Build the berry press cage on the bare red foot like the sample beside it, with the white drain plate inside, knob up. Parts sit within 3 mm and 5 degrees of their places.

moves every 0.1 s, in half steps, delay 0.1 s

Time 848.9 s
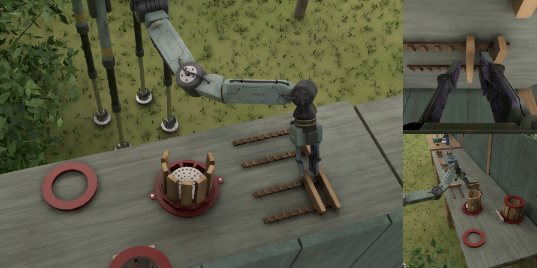C555 R593801428516582445596500528030e503776495

R500536500
R500524500500500500470
hold
R500500500
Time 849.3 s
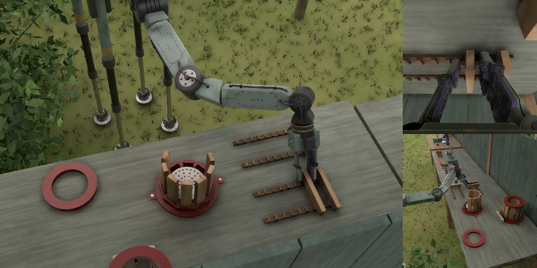C555 R593807428516582445596500528024e503779495

hold
hold
hold
hold
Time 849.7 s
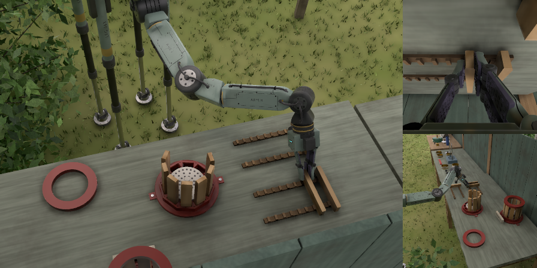C555 R593807428516582445596500528013e503779495

hold
R498480502498496502500e492486496
R490462508498488504500
R474448518494472512500
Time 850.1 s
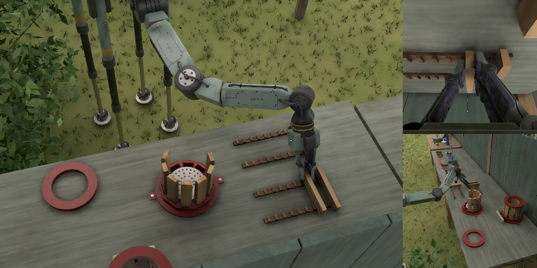C555 R593803429517582445595502531013e501777494

R458450528490456522500
R442446539484436532500
R430444543478424536500e400486469
R422440543474418540500e388476473
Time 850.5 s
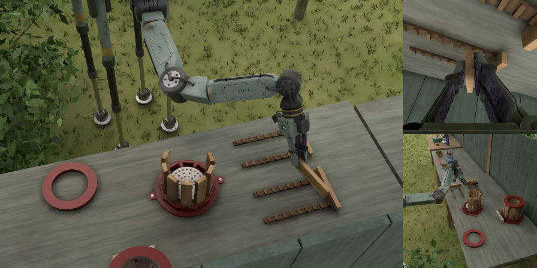C555 R584793435523580444577521561013e491777490

R422442537474418542500e394468481
R422442533470418544500e398462487
R422440527468418542500
R422438521466420542500
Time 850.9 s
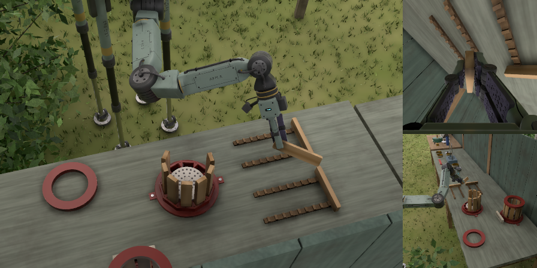C555 R568781443532576444522551583013e468771486

R422438517462420542500
R422440511460422540500e400460515
R422442505458424540500
R422442499456424540500
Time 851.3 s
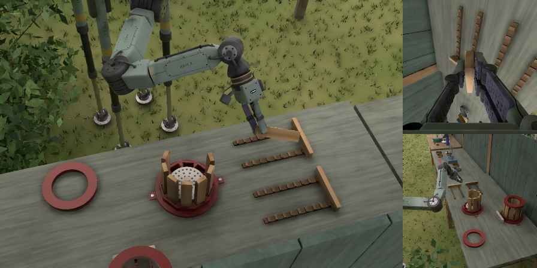C555 R549767446543572445455570555013e442762488

R422446495454426540500
R420450487450426541500
R422456483448426539500
R424464479448430539500e428506535
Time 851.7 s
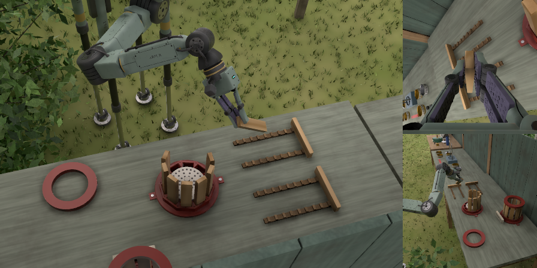C555 R533756444552566446421561497013e424760495

R420470473446432539500e432508537
R420478467442432539500e436524537
R422492463442434537500e448536533
R434510465448444531500e456544530
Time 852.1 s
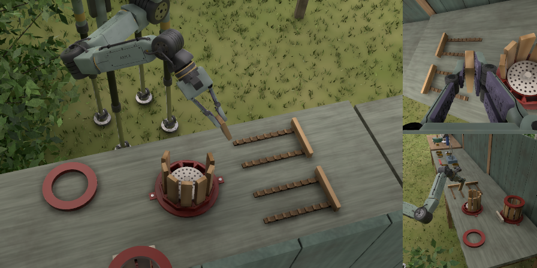C555 R519752438560561448422531446013e414762500

R446530471458456524500
R466554478472472516500
R484572488486486508500
R496576496494494504500e488548516
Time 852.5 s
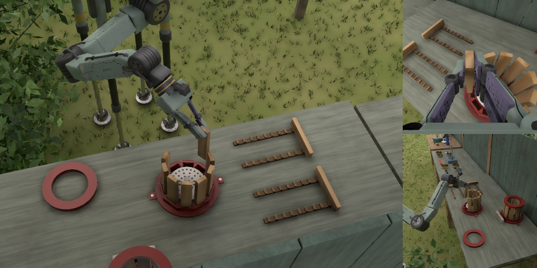C555 R509762433565557450438502422013e406776507

R498568500
R498540500
hold
R500502500
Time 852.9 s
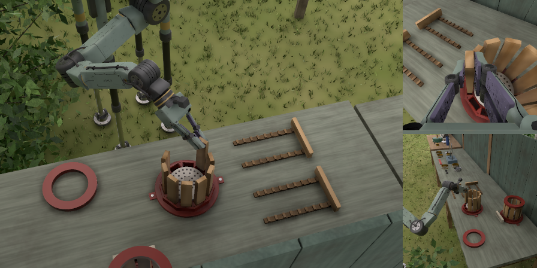C555 R508771432565557450439501421013e405782509

hold
hold
R500504500
R498510500
R498518500
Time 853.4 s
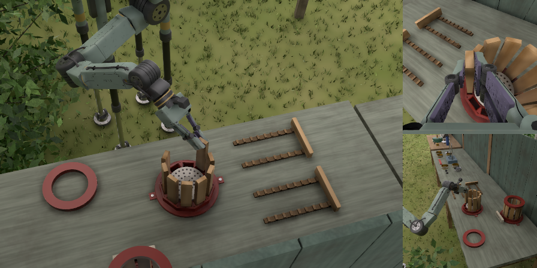C555 R508772433565557450439501421013e405782509

R500524500
R500526500
R500524502
R500518502
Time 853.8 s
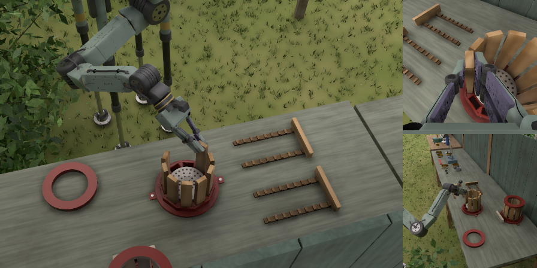C555 R508776433565557450439501421013e405785510

R500514500
hold
R500502500
hold
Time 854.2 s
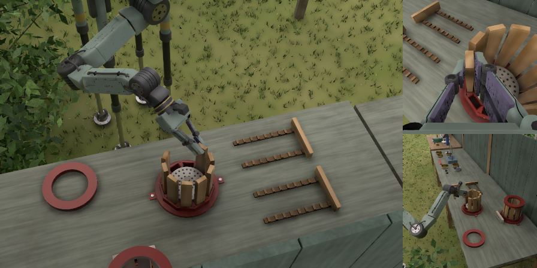C555 R508779433565557450439501421013e404787511

hold
R500502500500500502517
R500500500
R500498500
R500492500
R502474500
